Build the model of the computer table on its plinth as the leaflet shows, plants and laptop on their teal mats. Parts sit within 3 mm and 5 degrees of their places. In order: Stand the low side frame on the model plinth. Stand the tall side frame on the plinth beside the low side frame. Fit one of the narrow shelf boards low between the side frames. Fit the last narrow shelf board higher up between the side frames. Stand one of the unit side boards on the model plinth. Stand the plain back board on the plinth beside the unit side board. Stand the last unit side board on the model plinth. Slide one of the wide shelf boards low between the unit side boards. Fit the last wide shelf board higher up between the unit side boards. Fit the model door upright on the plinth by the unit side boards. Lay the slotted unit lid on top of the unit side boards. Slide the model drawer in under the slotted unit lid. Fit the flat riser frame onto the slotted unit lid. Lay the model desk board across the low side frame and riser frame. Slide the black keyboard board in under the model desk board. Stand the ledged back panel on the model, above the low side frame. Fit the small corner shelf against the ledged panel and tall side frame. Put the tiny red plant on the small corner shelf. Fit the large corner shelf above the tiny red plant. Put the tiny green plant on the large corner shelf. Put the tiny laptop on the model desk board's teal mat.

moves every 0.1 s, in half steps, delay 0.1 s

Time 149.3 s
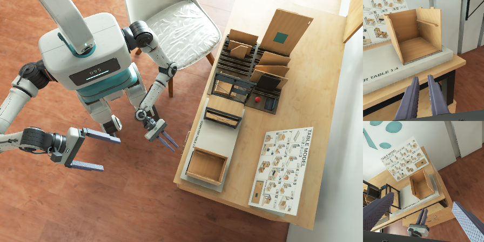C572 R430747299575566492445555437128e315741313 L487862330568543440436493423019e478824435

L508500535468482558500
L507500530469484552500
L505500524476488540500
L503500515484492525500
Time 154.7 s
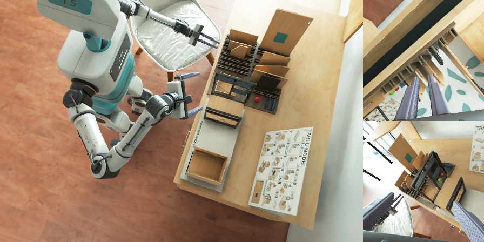C572 R514747363555566550510555417128e427741287 L553855489590517461542449575019e428808523

L535490570443488505500
L527494553456490504500
L518496537471492501500
L510498519485496501500
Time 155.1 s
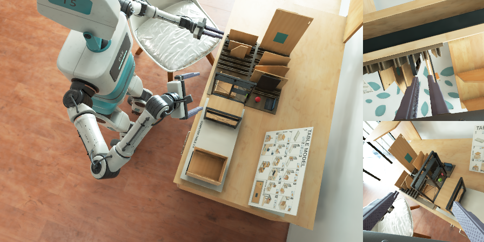C572 R514747364555566550510555417128e427741287 L562853506594502465535494594019e437809521

L503500505
hold
hold
hold
hold
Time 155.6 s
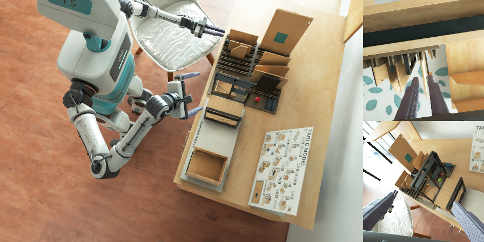C572 R514747363555566550510555417128e427741287 L563852509594500467533500594019e439809521

L511500496
L525500491
L538500486
L542502485
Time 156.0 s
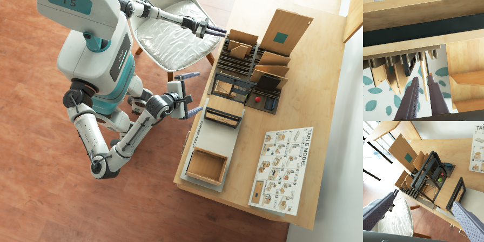C572 R514747364555566550510555417128e427741287 L566852508594500467533500594019e442809520

L538502486
L531500489500498502500
L520500492
L511500496
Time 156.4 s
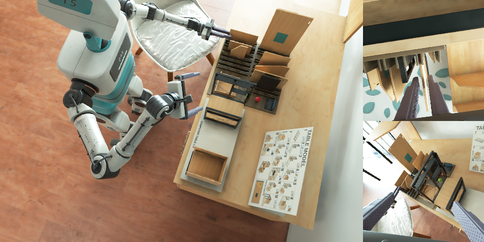C572 R514747363555566550510555417128e427741287 L575852504595500468532500595019e450810516

hold
hold
L500500500500500500481
L500500500
hold
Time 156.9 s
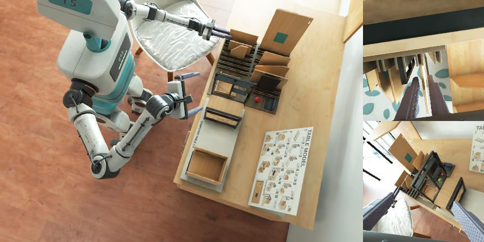C572 R514747364555566550510555417128e427741287 L576852504595500468532500595019e451810515

hold
hold
hold
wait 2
L500486500
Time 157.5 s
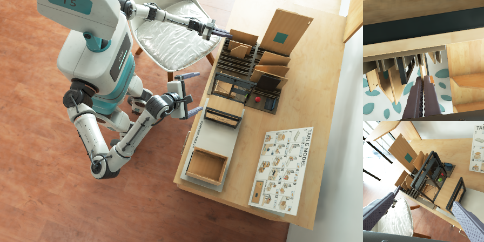C572 R514747364555566550510555417128e427741287 L576853504595500468532500595004e451810515

L500468500
L498446500
L497432497502500499500
L489428485514496501500
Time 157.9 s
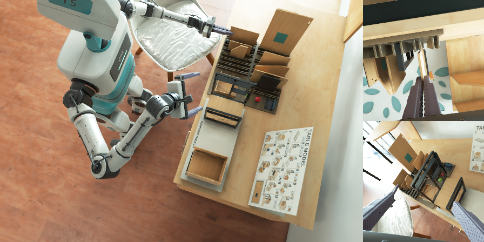C572 R514747364555566550510555417128e427741287 L575844504595501468532500595004e447808519

L478432472526492502500
L465440457540488505500
L457448445552484506500
L452450442558482507500
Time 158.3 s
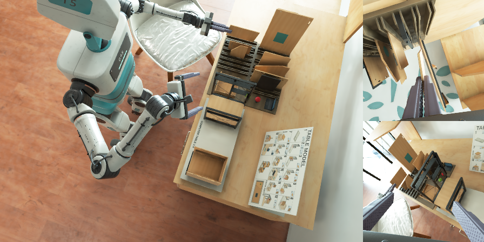C572 R514747364555566550510555417128e427741287 L571832498596510475527482595004e434806525

L450450443560480508500
L447452445560480508500
L445456444560480508500
L439470445560480508500
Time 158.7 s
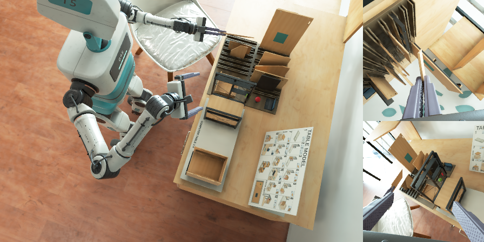C572 R514747364555566550510555417128e427741287 L558820485597525502515438577004e424815515

L433486445558480505500
L424504446556478505500e479536421
L420514447556478505500
L422518447554480504500
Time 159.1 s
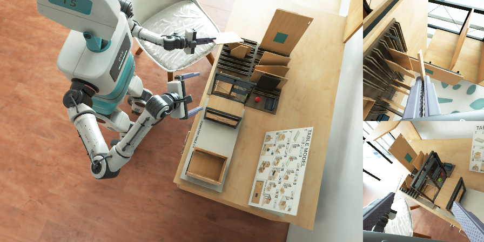C572 R514747364555566550510555417128e427741287 L541818474593523530508411544004e422823499

L427518450549482503500
L444514458536486502500
L462510471524492502500
L481506483512498501500
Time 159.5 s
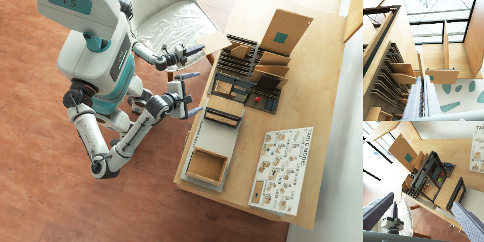C572 R514747363555566550510555417128e427741287 L528821466587514547507402516004e415827484

L496502493504500501500
hold
hold
hold
hold
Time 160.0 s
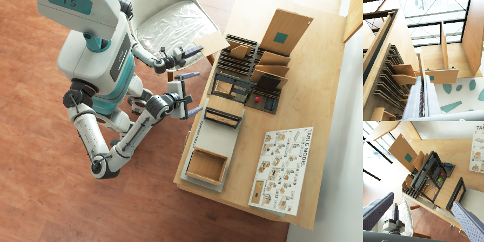C572 R514747363555566550510555417128e427741287 L525822464586512549507401511004e415827483

L500500498e510500509
Le520498519
hold
hold
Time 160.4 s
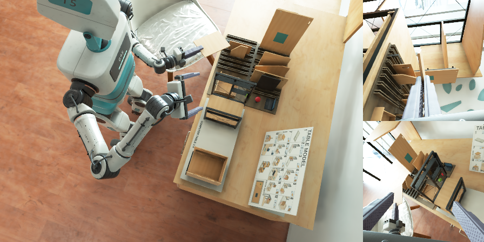C572 R514747363555566550510555417128e427741287 L526822463586512549507401511004e417827485

L500500500
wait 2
B497500497
B487500489
B473501477
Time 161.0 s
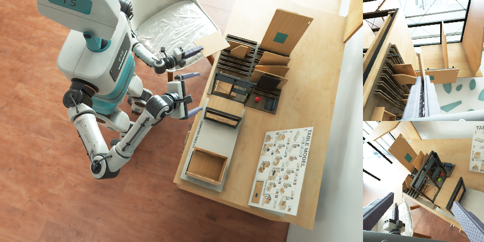C572 R514747363555566550510555417128e426740287 L525822463587512549508401511004e417827485

R492496500 L496496499 B459501466
B449502457
R496498499 B444502453
B444502453
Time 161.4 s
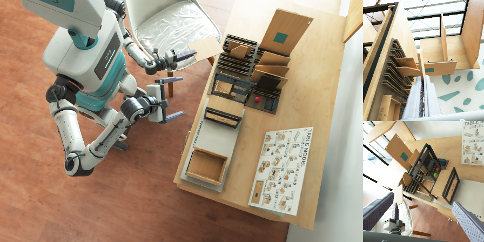C572 R492747358560566545502555416128e398741291 L514822456591512540508401510004e408827488

B448502456
B456502462
B468501472
B482501485
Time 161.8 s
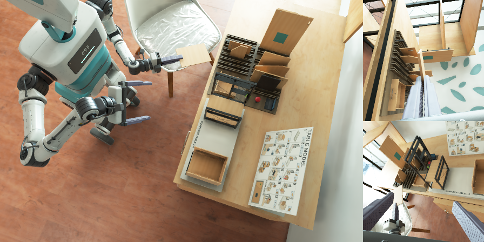C572 R461747354566566536491555417128e359741300 L496822448596511527509401509004e396827494

R506504499 L504502501 B495500494
L504502501 B501500491
B502500481
L499498498 B501500469
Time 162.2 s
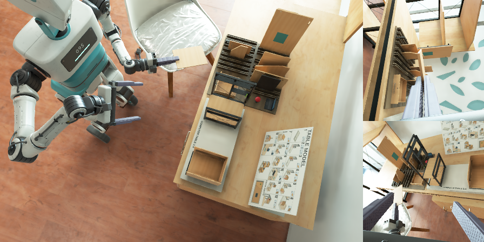C572 R455747353567566533487555417128e350741303 L493822445597512523510401508004e394827496

R496498499 B500500458
B499500449
B499500441
R498498500 B500500435
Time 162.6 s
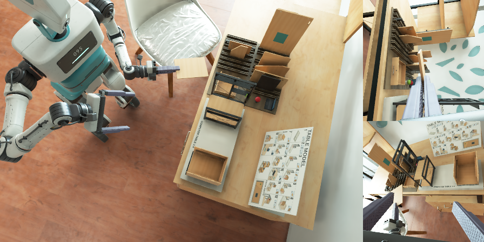C572 R446747343570566526479555419128e334741304 L494822431598512514511401507004e402827490

L499500498 B500500430
L500500498500502498500 B500500426
R498500500 B500500424
B500500424
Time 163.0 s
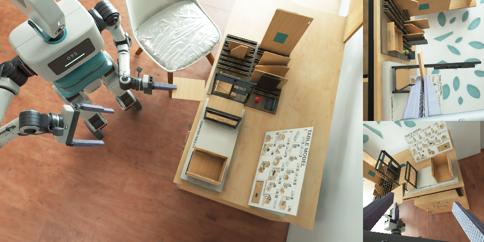C572 R421747324574566509460555426128e307741312 L489822399599511490512401504004e413827479

B500500425
B500500428
B500500433
B500500440
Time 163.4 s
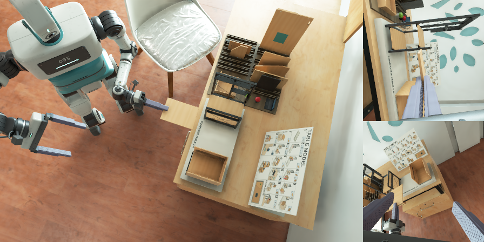C572 R393747312575566492444555437128e279741327 L477822369594511467512401501004e422827465

R502500500 B500500447
B500500455
L500500502500500500500 B500500465
R502500500 B500500476
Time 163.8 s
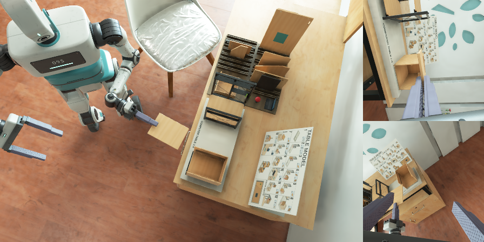C572 R374747308572566480435555447128e262741342 L465822351588511453512401500004e426827454

L502500500 B500500487
R504500501 L504500501
hold
hold
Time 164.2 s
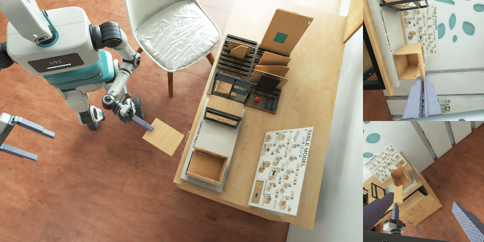C572 R366747307571566476432555451128e258741346 L460822345584511447512401499004e427826451

hold
L503508488500496498500
L506520473499492494500
L513532454500488492500
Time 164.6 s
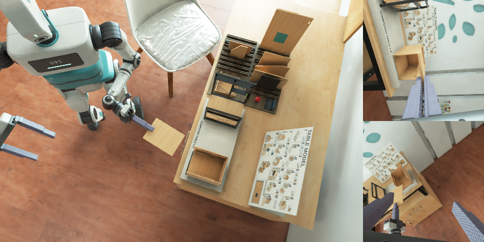C572 R367747307571566476432555451128e258740346 L460822345585511448512401499004e426827449

L516542438500484490500
L518548432500482490500
L515548436500482492500
L511538451501486494500
